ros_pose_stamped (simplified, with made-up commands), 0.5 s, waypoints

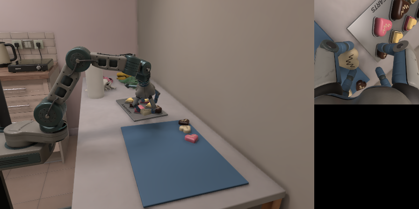R 678 39 104, 21 38 -90, 93 19 30, 86, tips 0 -56 157, 50 0 157, 0 50 157, -55 0 158. Base. Camera 394 -1010 517, 29 89 -35, 95 -30 1
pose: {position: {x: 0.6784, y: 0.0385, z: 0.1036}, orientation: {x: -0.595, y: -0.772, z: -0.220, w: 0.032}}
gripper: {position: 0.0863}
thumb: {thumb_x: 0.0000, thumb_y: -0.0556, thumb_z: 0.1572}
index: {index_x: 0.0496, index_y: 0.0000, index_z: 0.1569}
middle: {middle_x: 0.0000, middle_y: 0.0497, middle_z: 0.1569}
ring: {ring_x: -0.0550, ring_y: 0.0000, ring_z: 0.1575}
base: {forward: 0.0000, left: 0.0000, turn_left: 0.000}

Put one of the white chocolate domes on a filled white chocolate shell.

pose: {position: {x: 0.7231, y: 0.1533, z: 0.1050}, orientation: {x: -0.792, y: -0.567, z: -0.221, w: -0.037}}
gripper: {position: 0.0831}
thumb: {thumb_x: 0.0000, thumb_y: -0.0516, thumb_z: 0.1570}
index: {index_x: 0.0499, index_y: 0.0000, index_z: 0.1569}
middle: {middle_x: 0.0000, middle_y: 0.0500, middle_z: 0.1569}
ring: {ring_x: -0.0490, ring_y: 0.0010, ring_z: 0.1565}
